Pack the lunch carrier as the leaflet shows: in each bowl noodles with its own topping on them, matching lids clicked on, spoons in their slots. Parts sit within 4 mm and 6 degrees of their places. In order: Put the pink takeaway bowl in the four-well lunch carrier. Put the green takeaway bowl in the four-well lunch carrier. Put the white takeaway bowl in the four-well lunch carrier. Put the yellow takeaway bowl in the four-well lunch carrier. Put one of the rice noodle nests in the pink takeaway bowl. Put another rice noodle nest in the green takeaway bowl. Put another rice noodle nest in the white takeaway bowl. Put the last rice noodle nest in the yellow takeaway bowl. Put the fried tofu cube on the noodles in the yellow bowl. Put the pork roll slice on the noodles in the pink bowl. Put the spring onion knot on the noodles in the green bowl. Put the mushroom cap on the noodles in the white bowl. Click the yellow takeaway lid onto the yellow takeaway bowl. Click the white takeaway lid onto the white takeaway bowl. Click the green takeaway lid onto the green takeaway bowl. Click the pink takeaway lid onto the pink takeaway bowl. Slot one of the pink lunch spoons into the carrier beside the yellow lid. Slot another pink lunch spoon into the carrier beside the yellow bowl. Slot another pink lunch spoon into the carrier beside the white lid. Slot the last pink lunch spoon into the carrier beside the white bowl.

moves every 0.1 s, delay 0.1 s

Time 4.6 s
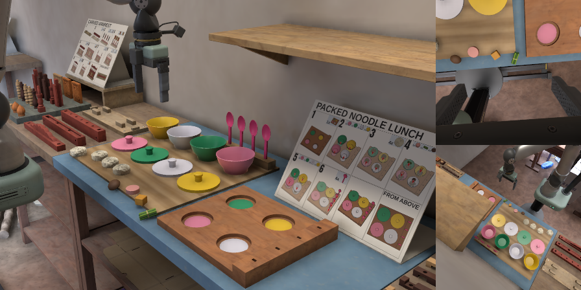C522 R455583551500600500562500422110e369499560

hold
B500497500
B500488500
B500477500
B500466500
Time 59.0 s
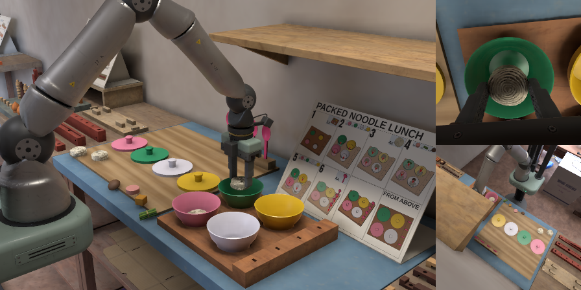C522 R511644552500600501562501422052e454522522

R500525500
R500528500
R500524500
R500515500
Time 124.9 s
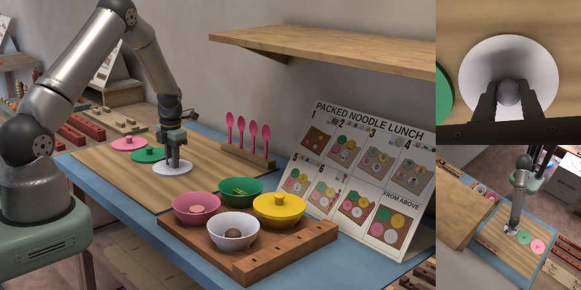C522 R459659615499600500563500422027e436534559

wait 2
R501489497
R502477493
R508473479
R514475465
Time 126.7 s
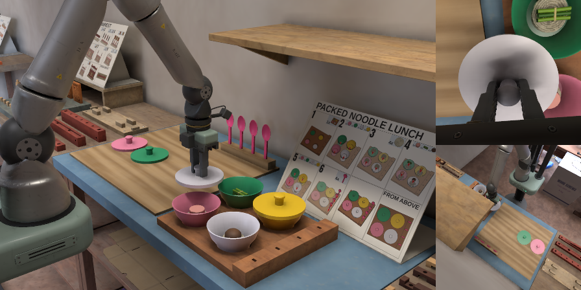C522 R486638547499600500563501422027e438509514

R520495450
R521495449
R522496449
R521498449
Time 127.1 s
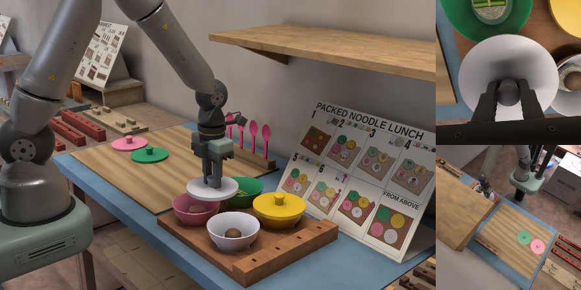C522 R495635525499600500563501422027e440508504

R520504451
R519509455e515508479
R514514467
R508515480
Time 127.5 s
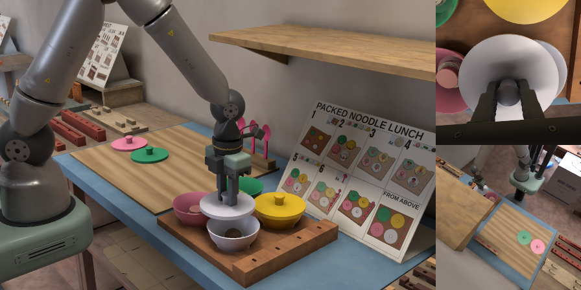C522 R503638504499600500563501422027e446511495

R503510492
R501503498
R500500500
R500500500
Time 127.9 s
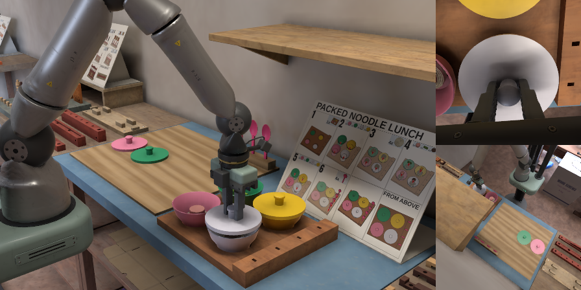C522 R505641501499600500563500422027e448513494

R500501500
R500507500
R500513500
R500514500
R500511500
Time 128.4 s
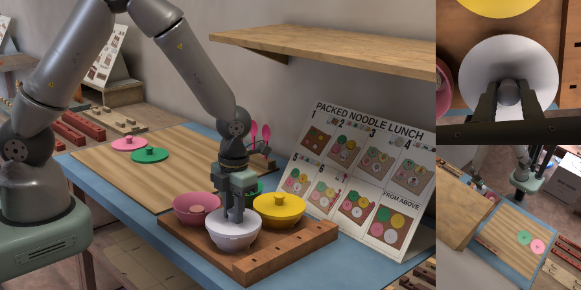C522 R505645501499600500563500422027e451515494

R500510500
R500512500
hold
R499510500
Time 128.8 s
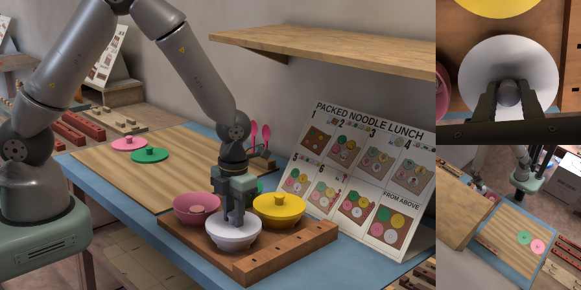C522 R505646501500600500563500422027e451515494

R499505500
R499500500
R499495500
R500491500
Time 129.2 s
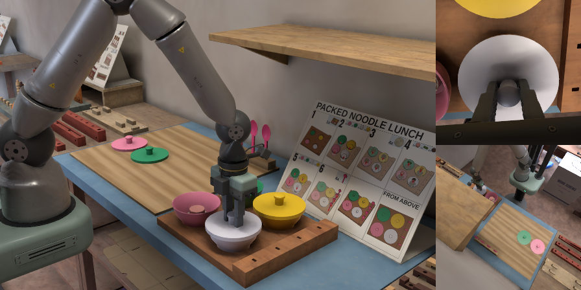C522 R505645501499600500563500422027e451515494

hold
R500497500
hold
hold
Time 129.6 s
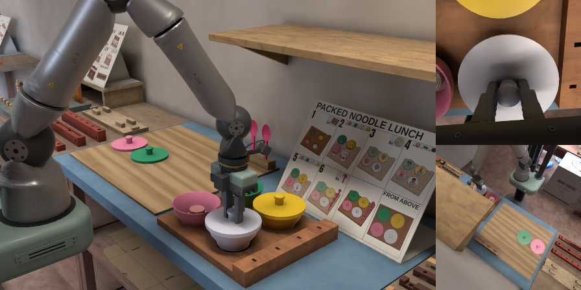C522 R505643501499600500563500422027e449514494

R500501500
R501504500
R501507500
R501506500
R500503500500501500513
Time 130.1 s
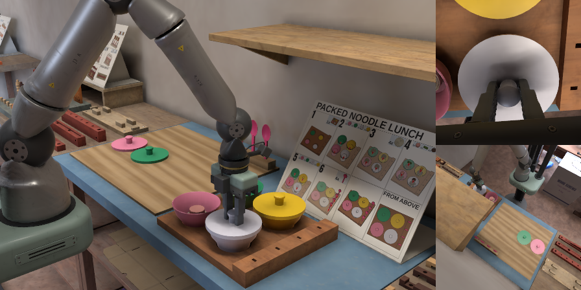C522 R505646501499600500563500422027e451515494

hold
R500500500500500500500
hold
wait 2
R500489500
